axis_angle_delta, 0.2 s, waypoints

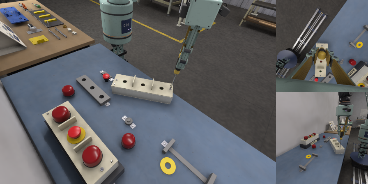R 896 -389 242, 0 0 -100, 48 -88 0, 30. Base. Camera 1085 -895 569, -43 53 -74, 72 69 8

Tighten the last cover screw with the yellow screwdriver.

position: -0.1 0.1 0.0; rotation: 0.01 0.00 1.00 19.8; gripper: 2.0
